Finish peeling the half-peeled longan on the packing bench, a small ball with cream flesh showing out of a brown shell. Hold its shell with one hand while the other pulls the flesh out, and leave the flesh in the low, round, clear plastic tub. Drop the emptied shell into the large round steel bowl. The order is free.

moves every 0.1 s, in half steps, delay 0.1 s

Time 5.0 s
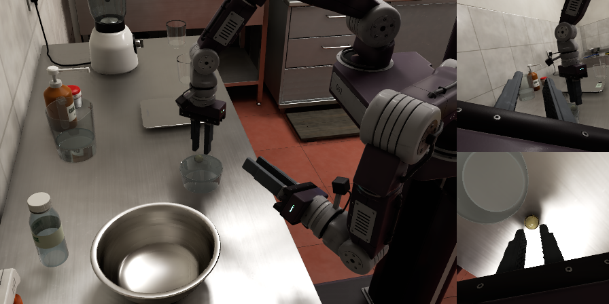C536 R489689514496600501408496540023e533573526 L518643443430483569557544570034e568591398

R494520488511506507500
R497518495505502505500
R500512502
hold
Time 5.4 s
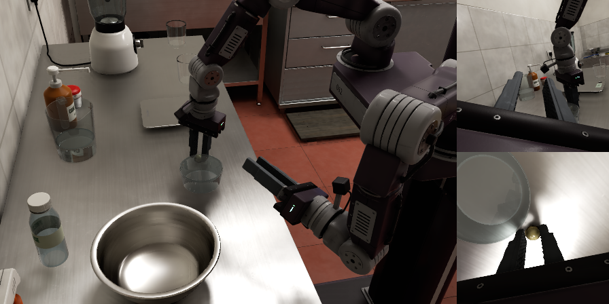C536 R487692512492599509410489542023e533577520 L518643443430483569557544570034e568591398

hold
hold
R502498500500500500497
R502498500500500500496
hold
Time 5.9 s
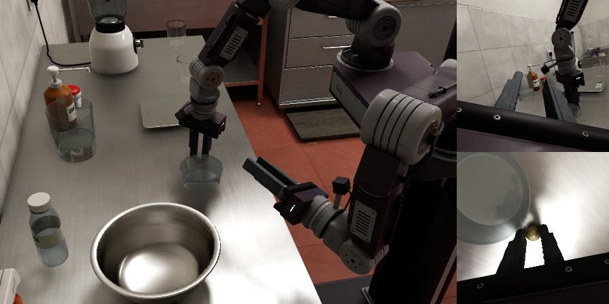C536 R487693512492599509410489542023e533577520 L518643443430483569557544570034e568591398

hold
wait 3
R501504502
R501506502
R501506502
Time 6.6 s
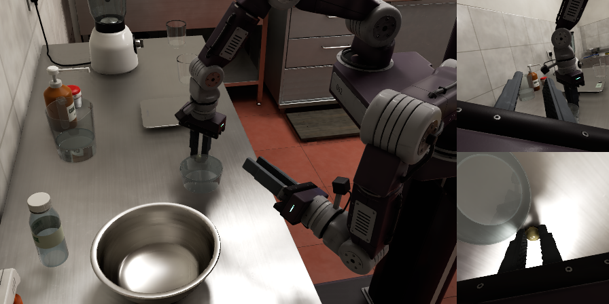C536 R487693512492599509410489542020e533577520 L518643443430483569557544570034e568591398

R501504502
R501498502
R500498502
hold
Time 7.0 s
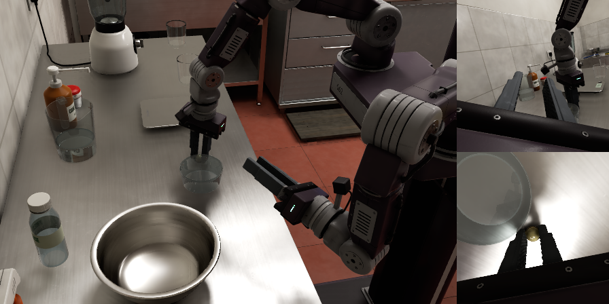C536 R487693512492599510410489542020e533578519 L518643443430483569557544570034e568591398

hold
hold
hold
R501498502
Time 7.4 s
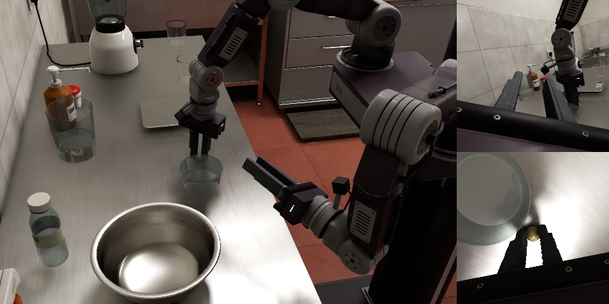C536 R487693512492599510410489542020e533578520 L518643443430483569557544570034e568591398

R502492500
R501478502
R501464502 L501500504
R503448503494504492500 L497504512
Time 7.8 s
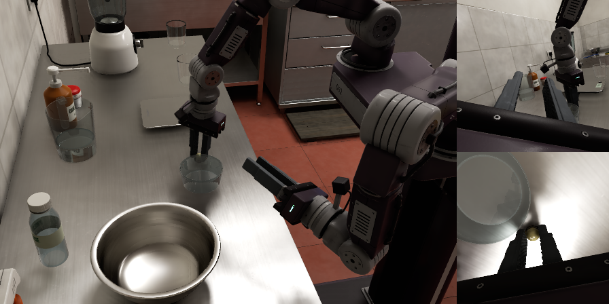C536 R487691512492599509410489542020e533576520 L518643443430483569557544570034e568591398

R507436497487508485500 L493510523
R511432488478510480500 L487518538
R516434477472510479500 L483524547
R518436465468508478500 L480526551
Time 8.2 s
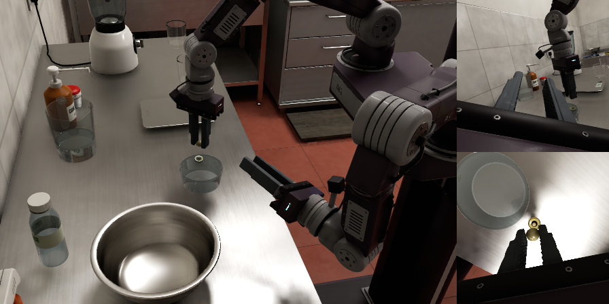C536 R488679511500600501412500547020e535570524 L516645448430482569557544569034e564594401

R521440454465508482500 L480526549
R523446446462506485500 L482526549
R524452440462506487500 L483526547
R525458436461506491500 L483526547
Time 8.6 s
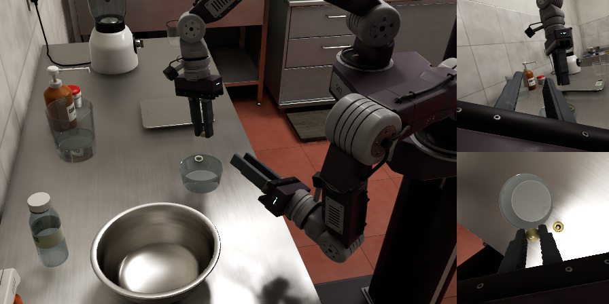C536 R492667501512597477416522549020e536566529 L512651458430482569557544569034e557600409

R526462432460504495500 L480526549
R525466436462504497500 L481524547
R522472439465504500500 L484522542
R517480453473502502500 L488516532
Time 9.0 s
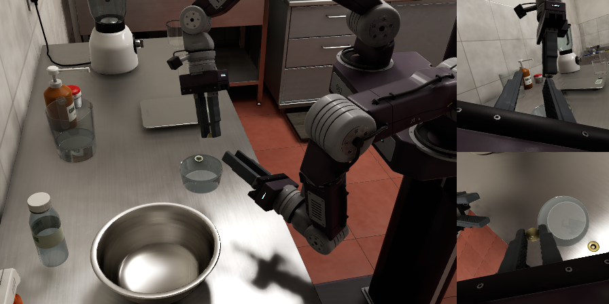C536 R497659488515587453419538544020e538563530 L507657468430482569557544569034e551605419

R512486466479502501500 L493510523
R508492481 L497506512
hold
R502498500498500500500
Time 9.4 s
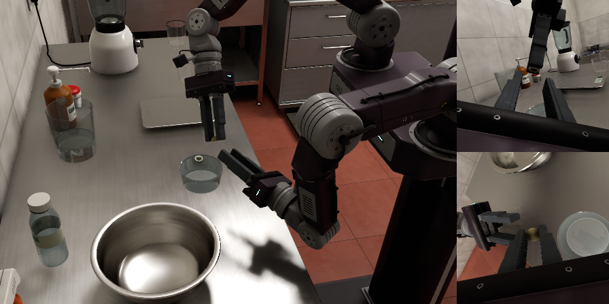C536 R499656480513579440419543539020e539562530 L505660473430482569557544569034e549608424

R502498500
hold
R500498508 L499498504495500497500
R496500526500498502500 L495500511488500489500
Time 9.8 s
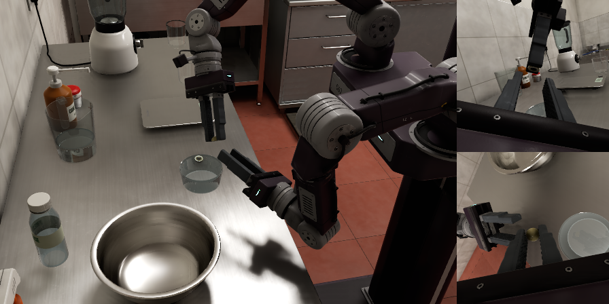C536 R499656480513579440419544539020e539562531 L505660473430483569557544569034e549608424

R492500545499496504500 L491500522482500481496
R488502563499496506500 L489500530478502479500
R483504572499496506500 L486502536474502478494
R483506572499494506500 L486502536473502475500
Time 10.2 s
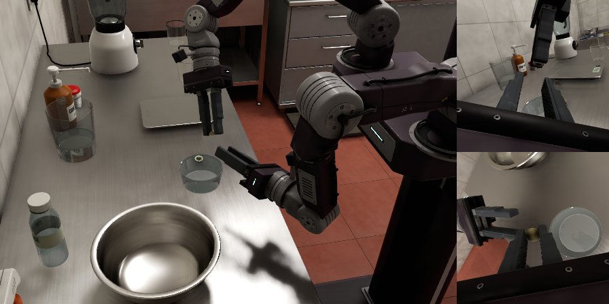C536 R497657488512579439417542537020e538562535 L503660477429499570562545564030e548597428

R483508572499494506500 L486504536473502473497
R485508573501496506500 L486506534473502473500
R484510570501496506500 L486508534473502475490
R484514570500494508500 L486508532473502475500
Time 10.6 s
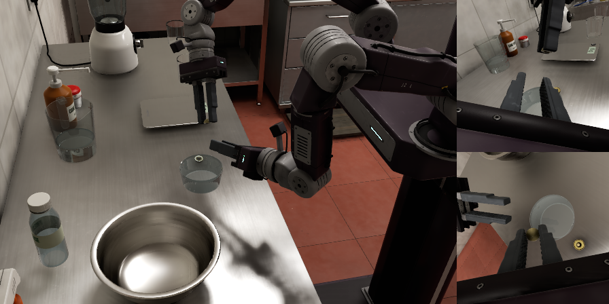C536 R493658504511578439414539534020e536565544 L499662484432525569571544554025e549581438

R484516570498494508500 L489508530473502475500
R484518570501496506500 L489510530473502475500
R485522566501496506500 L489514530473502475500
R485526564501496506500 L487514530473502473500
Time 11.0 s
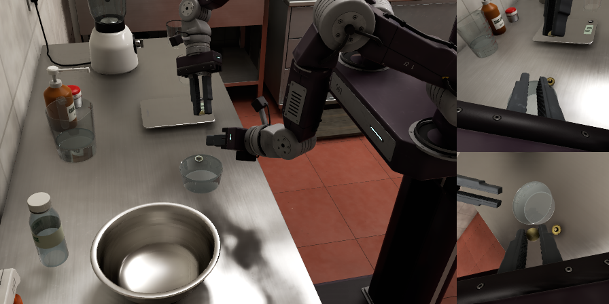C536 R489662519510578439411535530020e533570552 L496664491440549563580540545015e554569449

R485530564501496506500 L490516526473502473500
R488534563501494506500 L492516525473502475500
R487538557500496508500 L493518523474500478500
R489542549501496506500 L494516519478500480500
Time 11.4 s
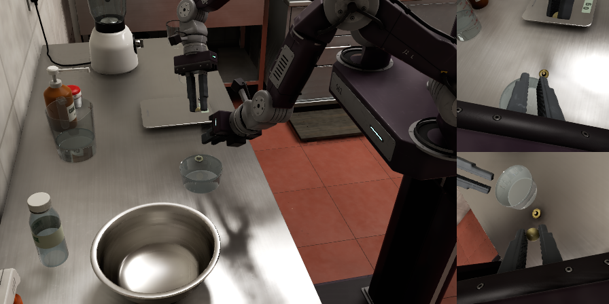C536 R486668533509578439409531526020e531579560 L494668497452571553588532536015e557564458

R491538537501496506500 L496514518481502483500
R497530524 L497512514483500484500
R499518512 L498512510485500486500
R501506504 L499510506488500489500
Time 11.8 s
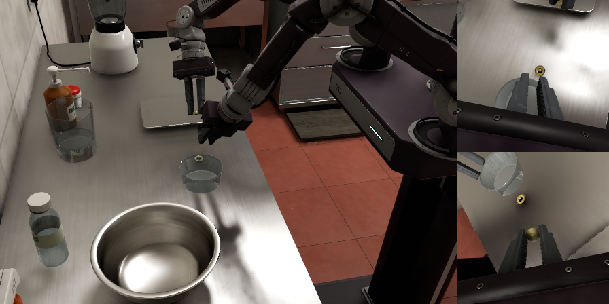C536 R484676541508578438407528524020e530588565 L492671502463583542592525531015e557565464

L498510508488500489500
R502498499 L500514510485500486500
L499518514482502481500
L497522514478502479500
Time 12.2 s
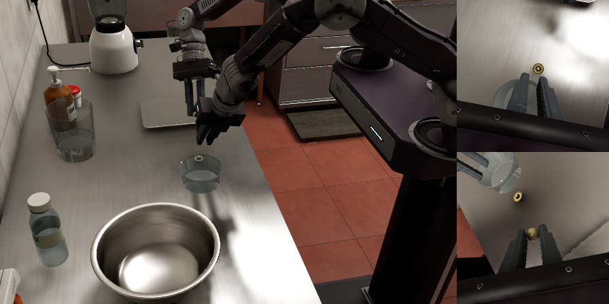C536 R484677542507579439407527524020e529589565 L491674504471590533594520528015e556569468

L498520510476500480500
L499516504479500485500
L502508500488500491500
L502502499
